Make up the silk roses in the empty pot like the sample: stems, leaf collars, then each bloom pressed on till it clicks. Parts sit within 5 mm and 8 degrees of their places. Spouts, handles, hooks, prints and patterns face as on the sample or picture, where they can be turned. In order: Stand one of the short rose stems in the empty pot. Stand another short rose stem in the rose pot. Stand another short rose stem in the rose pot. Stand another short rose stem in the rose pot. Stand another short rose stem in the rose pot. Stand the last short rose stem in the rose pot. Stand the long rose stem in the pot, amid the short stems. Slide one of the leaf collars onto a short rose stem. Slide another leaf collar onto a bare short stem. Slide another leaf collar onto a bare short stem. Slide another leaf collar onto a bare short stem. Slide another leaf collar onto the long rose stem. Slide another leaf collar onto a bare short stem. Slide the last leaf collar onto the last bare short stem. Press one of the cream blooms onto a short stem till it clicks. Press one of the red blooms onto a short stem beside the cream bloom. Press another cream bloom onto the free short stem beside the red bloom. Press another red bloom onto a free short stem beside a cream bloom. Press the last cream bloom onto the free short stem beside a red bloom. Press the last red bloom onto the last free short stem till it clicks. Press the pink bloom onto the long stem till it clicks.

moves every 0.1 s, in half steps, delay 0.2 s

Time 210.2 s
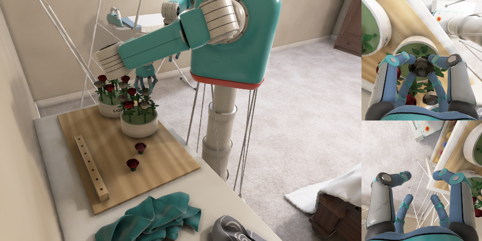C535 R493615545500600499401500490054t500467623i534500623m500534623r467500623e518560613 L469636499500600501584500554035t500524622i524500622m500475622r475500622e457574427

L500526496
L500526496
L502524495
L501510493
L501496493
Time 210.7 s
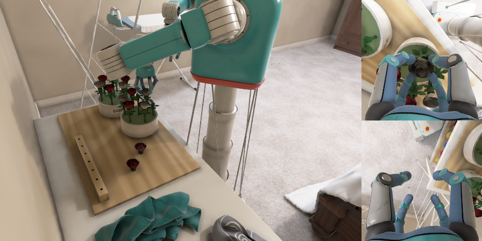C535 R494615544500600499401500490054t500467623i534500623m500534623r467500623e518560613 L469637499499600501584500554036t500524622i524500622m500475622r475500621e457574427

L500486496
L500480500i470500482
L502482499
hold
hold
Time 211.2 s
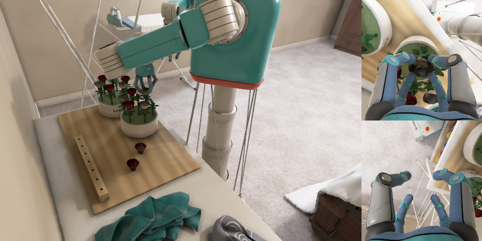C535 R493615545500600499401500490054t500467623i534500623m500534623r467500623e518560613 L469634499500600501584500554035t500524622i523500622m500475622r475500622e456573427

hold
L501508502
L501516502502500499500t500482492i476500488m500526487r524500488
L503512501t500494498i491500497m500509497r509500497
Lt500501500i501500500m500499500r499500500
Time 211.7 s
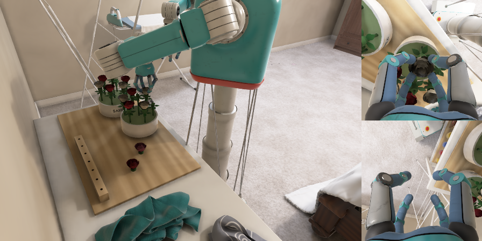C535 R493615545500600499401500490054t500467623i534500623m500534623r467500623e518560613 L469636499500600501584499554035t500524622i523500622m500475622r475500622e456573427

Lt500502500i502500500m500498500r498500500
Lt500503500i503500500m500498500r498500500
Lt500504500i503500500m500497500r497500500
Lt500506500i507500500m500494500r494500500
Lm500494501r494500501
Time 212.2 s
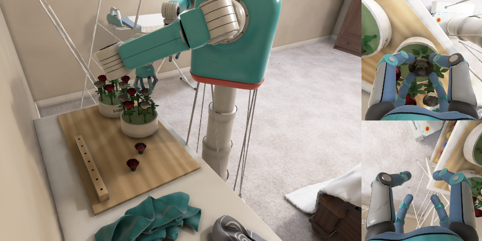C535 R493616545500600499401500490054t500467623i534500623m500534623r467500623e518560613 L469636499500600502584499554043t500528623i527500622m500472622r471500622e456574426

Li505500501r497500501
hold
L502496499
L502488499t500501501
L501478497
L501462488
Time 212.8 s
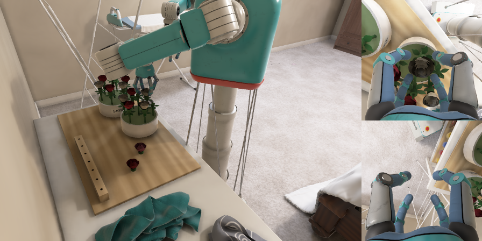C535 R493616545500600499401500490054t500467623i534500623m500534623r467500623e518560613 L469636499500600502584499554053t500533623i534500623m500466623r467500623e456573426

L499450473t500503500i503500500m500497500r497500500
L496450443500498500500
L496460416r497500500
L496478400
L494494396498498501500
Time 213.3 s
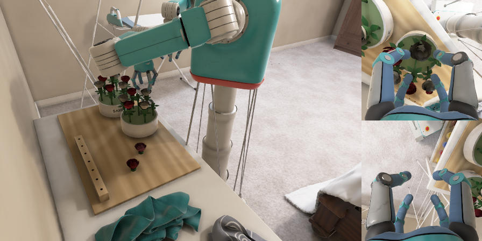C535 R493616545500600499401500490054t500467623i534500623m500534623r467500623e518560613 L468626490500600502584499555058t500536623i536500623m500464623r465500623e453567414

L495504398
L495512398
L495518398
L495524398
L495530403500498500500
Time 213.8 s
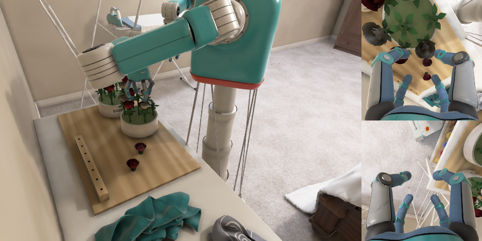C535 R493616545500600499401500490054t500467623i534500623m500534623r467500623e518560613 L466626462500600501583499555060t500537623i536500623m500464623r464500623e459563386

L496536404
L495542407497498499500
L495548412
L496558416
L495564423500498500500
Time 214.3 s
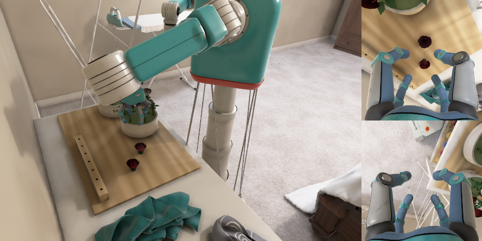C535 R493615545500600499401500490054t500467623i534500623m500534623r467500623e518560613 L464637435500600501582500557060t500537623i536500623m500464623r464500623e472559365

L497572436
L498574454
L499562473
L501544488
L503522496
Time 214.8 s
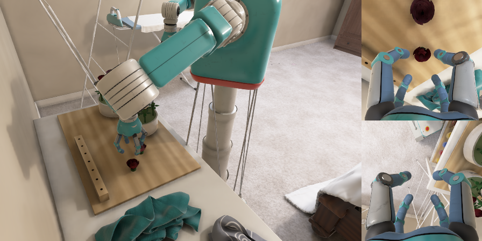C535 R493615544500600499401500490054t500467623i534500623m500534623r467500623e518560613 L463656419501600501582499558060t500537623i537500623m500464623r464500623e479563359

hold
hold
hold
hold
L501512502
L502526504
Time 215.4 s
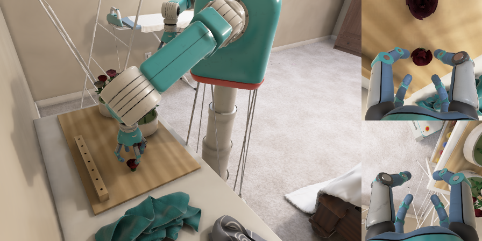C535 R493615545500600499401500490054t500467623i534500623m500534623r467500623e518560613 L463660418500600501582499558060t500537623i537500623m500464623r464500623e480565360

L503532501
L502530499
L500524500
L500516500
hold
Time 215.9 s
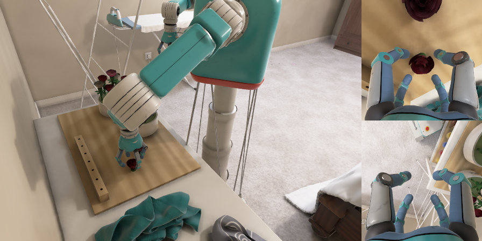C535 R493615545500600499401500490054t500467623i534500623m500534623r467500623e518560613 L463668418500600501582499558060t500537623i537500623m500464623r464500623e480570362

hold
Lt500495500i495500500m500505500r504500500
Lr505500500
Lt500495500i495500500m500505500
Lt500495500i495500500m500505500r505500500
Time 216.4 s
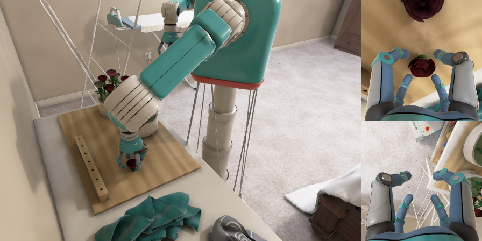C535 R493615545500600499401500490054t500467623i534500623m500534623r467500623e518560613 L463669418500600501582499558053t500533623i534500623m500467623r466500623e480571362

Lt500495500i495500500m500505500r505500500
Lt500495500i495500500m500506500r505500500
Lt500495500i495500500m500506500r505500500
Lt500499500i495500500m500501500r501500500
Lt500494498i493500498m500508497r507500498
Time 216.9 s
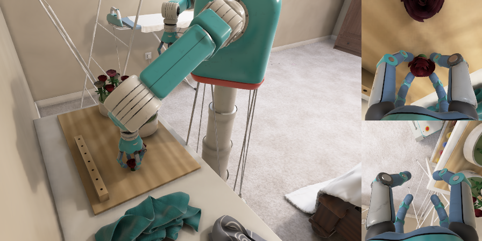C535 R493615545500600499401500490054t500467623i534500623m500534623r467500623e518560613 L463669418500600501582499558042t500527624i528500624m500472624r471500623e480571362

Lt500485493i480500491m500522490r521500491
Lt500477488i470500483m500532482r531500483
Lt500482492i476500488m500526488r525500488
Lt500482492i475500487m500526487r525500488
L502492499t500480491i472500485m500529485r528500486
L503484501t500478489i469500482m500532482r531500483
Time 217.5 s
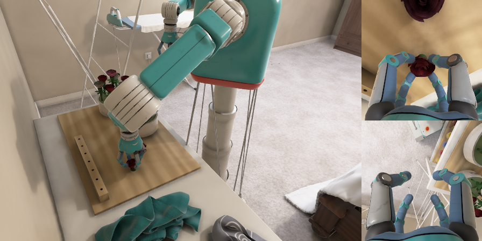C535 R493615545500600499401500490054t500467623i534500623m500534623r467500623e518560613 L463669418500600501582499558037t500525622i525500622m500474623r474500622e480571362

L502460504499502503500t500477488i468500481m500533480r532500481
L502436508499508503500m500533481
L503416519500512500500r532500482
L506406533502516499500
L511404549500520500500
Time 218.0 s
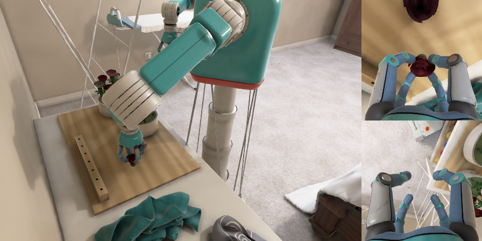C535 R493615545500600499401500490054t500467623i534500623m500534623r467500623e518560613 L464659419499600500584501554037t500525622i524500622m500475622r474500622e479564360

L514410559500520500500
L516420571499522498500e456484537
L518428579499524498500e449494553
L520438587500524500500e447504565
L521446593502522499500
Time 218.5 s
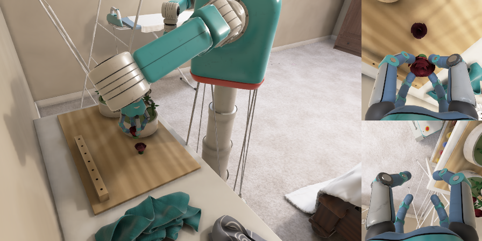C535 R494616544500600499401500490054t500467623i534500623m500534623r467500623e518560613 L467635435500600500593500537037t500525622i524500622m500475622r474500622e469558367

L521456598502522499500
L521466598500522500500
L522474600500522500500
L522484604500520500500
L522500600500518500500
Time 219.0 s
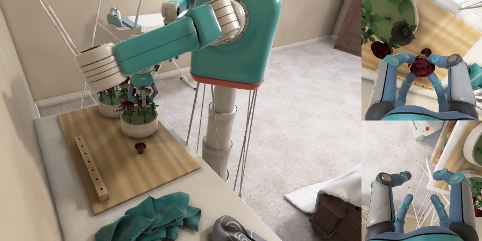C535 R493615545500600499401500490054t500467623i534500623m500534623r467500623e518560613 L472623461500600501599500516037t500525622i524500622m500475622r474500622e456562393

L521514589500516500500
L515524565502510499500
L510526540503506501500
L507516517
hold
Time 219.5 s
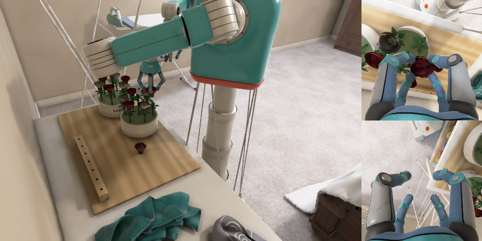C535 R493616545500600499401500490054t500467623i534500623m500534623r467500623e518560613 L477626483500600501600500502037t500525622i524500622m500475622r474500622e453567415

L500498500500500500500
hold
L501500497
L501514497
L501528497498500501500
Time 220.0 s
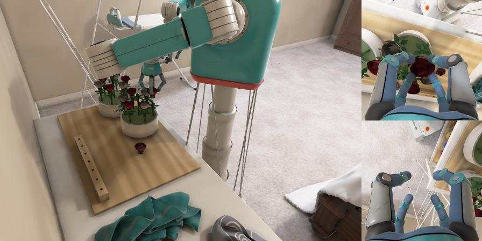C535 R493616545500600499401500490054t500467623i534500623m500534623r467500623e518560613 L477628485500600501600500501037t500525622i524500622m500475622r474500622e453568416

L502526499
L502518499
L502514499
L502512499
hold
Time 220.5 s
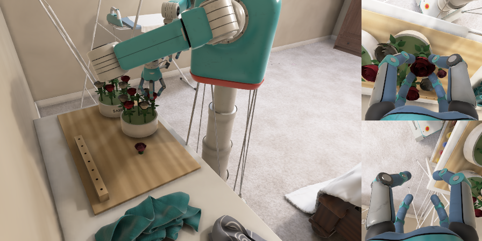C535 R493616545500600499401500490054t500467623i534500623m500534623r467500623e518560613 L477634484500600500600500501037t500525622i524500622m500475622r474500622e455571416

hold
hold
L502504499
L502512499
L500516500
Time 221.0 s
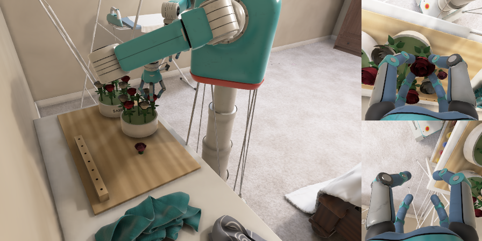C535 R493616545500600499401500490054t500467623i534500623m500534623r467500623e518560613 L477636485500600500600500501037t500525622i524500622m500475622r474500622e455572416

L501522497
L501528497
L500530496
hold
L501528493
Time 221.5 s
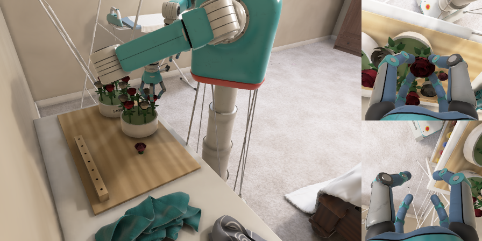C535 R494615545500600499401500490054t500467623i534500623m500534623r467500623e518560613 L477637485499600501600501501037t500525622i524500622m500474622r474500622e455572416

L501514493
L499500494
L500490496
L501482497
L502484499
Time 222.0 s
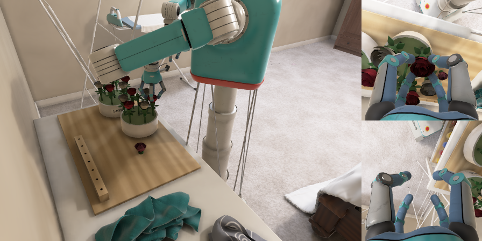C535 R493616545500600499401500490054t500467623i534500623m500534623r467500623e518560613 L477636485500600500600500501036t500525622i524500622m500475622r474500622e455572416

hold
hold
L500506500
L503514501t500482492i475500487m500526487r525500488
Lt500494498i491500497m500510497r509500497
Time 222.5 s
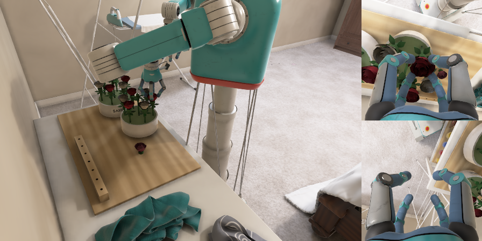C535 R493615545500600499401500490054t500467623i534500623m500534623r467500623e518560613 L477635485500600500600500501036t500525622i524500622m500475622r474500622e455571416

Lt500501500i501500500m500499500r499500500
Lt500502500i502500500m500498500r498500500
Lt500503500i503500500m500497500r498500500
Lt500503500i503500500m500497500r497500500
Lt500506500i506500500m500494500r495500500
Lm500495500
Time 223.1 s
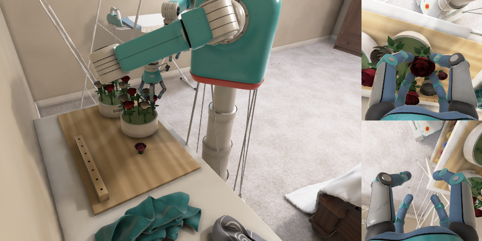C535 R493616545500600499401500490054t500467623i534500623m500534623r467500623e518560613 L477637485500600500600500501044t500529622i528500623m500471623r471500622e455572416

Lm500497500
Lt500501500
Lt500500501r499500501
L502490499t500500501
L500478496
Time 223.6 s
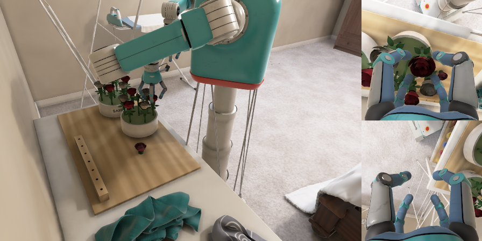C535 R493615545500600499401500490054t500467623i534500623m500534623r467500623e518560613 L477637485500600500600500501053t500533623i533500623m500467623r467500623e455572416

L497462481
L494452460t500503500i504500500m500497500r497500500
L486452432500498500500
L482460408m500497500
L481482397500498500500
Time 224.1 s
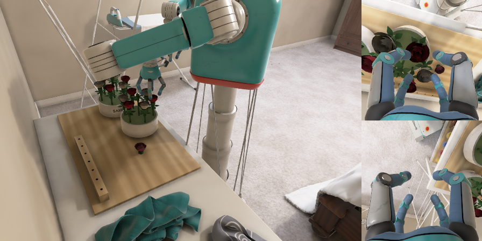C535 R493616545500600499401500490054t500467623i534500623m500534623r467500623e518560613 L475627476500600500600500502057t500535623i535500623m500465623r464500623e453565407

L481504397500496500500
L481532401
L483556414500498500500
L486576432500498500500
L489592449500498500500
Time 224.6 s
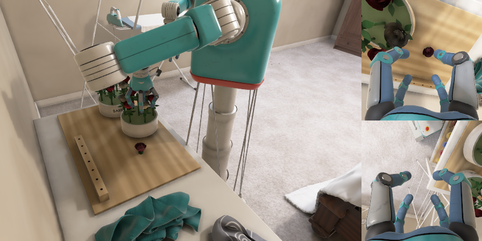C535 R493615545500600499401500490054t500467623i534500623m500534623r467500623e518560613 L469632450500600501600500504059t500536623i537500623m500464623r463500623e461560379

L494598467498498501500
L498594479498498501500
L500576491
L501550497
L502524499
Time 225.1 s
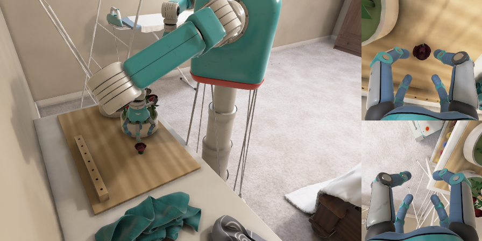C535 R493615545500600499401500490054t500467623i534500623m500534623r467500623e518560613 L467657441500600500600500506059t500536623i537500623m500464623r463500623e468571376

L502506499
hold
hold
L501510502500498500500
L502524504
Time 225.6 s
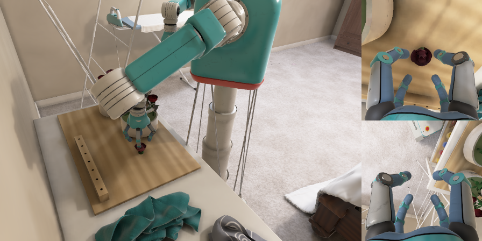C535 R493615545500600499401500490054t500467623i534500623m500534623r467500623e518560613 L468660441500600500600500506059t500536623i537500623m500464623r463500623e468573376

L502532504502500499500
L501530502
L503522501
L502514499
L502506499
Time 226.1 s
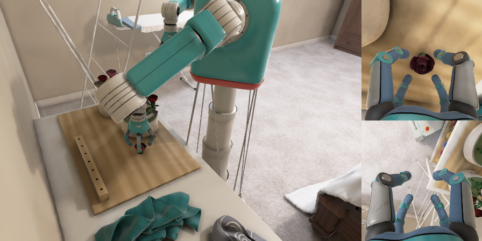C535 R493615545500600499401500490054t500467623i534500623m500534623r467500623e518560613 L468668442500600501600500507059t500536623i537500623m500464623r463500623e470578378

hold
hold
Lt500496500i497500500m500504500r505500500
Lt500495500i496500500m500505500
Lt500495500r505500500
Lt500495500i496500500m500505500r505500500
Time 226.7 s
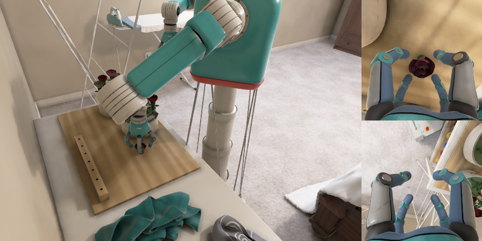C535 R493616545500600499401500490054t500467623i534500623m500534623r467500623e518560613 L468669442500600501600500507054t500534623i535500623m500466623r466500623e470578379

Lt500495500i496500500m500505500r505500500
Lt500495500i496500500r505500500
Lt500495500i496500500m500505500r505500500
Lt500497500i496500501m500502500r506500500
Lt500500499i496500501m500499500r501500500
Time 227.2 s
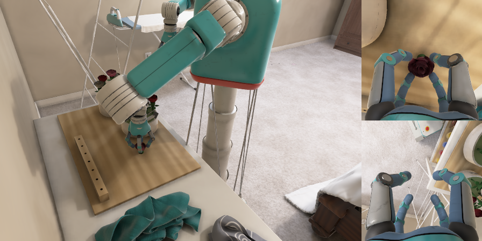C535 R493615545500600499401500490054t500467623i534500623m500534623r467500623e518560613 L468669442500600501600500507042t500527624i529500623m500471623r472500624e470578379

Lt500501499i496500500
Lt500494498i494500498m500508498r509500497
Lt500484494i480500491m500522491r523500490
Lt500476489i469500483m500533483r534500481
Lt500475487i466500480m500534480r536500478
Lt500479489i470500484m500530484r532500482
L500494500t500477487i468500481m500533481r534500479
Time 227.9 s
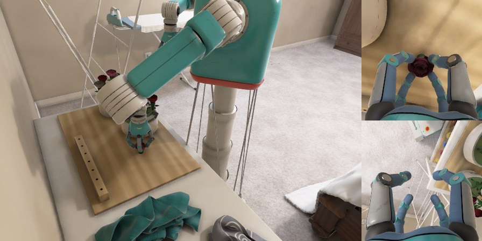C535 R493615545500600499401500490054t500467623i534500623m500534623r467500623e518560613 L468669442500600501600500507036t500524622i525500622m500474622r475500623e470578379

L500484500t500479489i471500484m500529484r531500482
L500464500t500484493i477500489m500524489r525500488
L501442502
L500422509
L498406517
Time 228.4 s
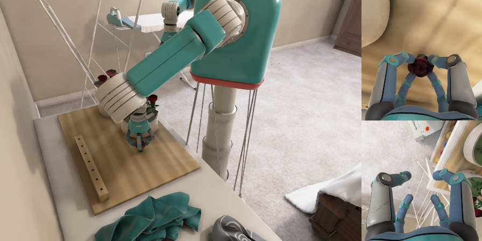C535 R493616545500600499401500490054t500467623i534500623m500534623r467500623e518560613 L468664442500600501600500507036t500524622i525500622m500474622r475500623e469574377

L498404526
L496406534500502500500
L494410544
L494416551
L493422563500502500500
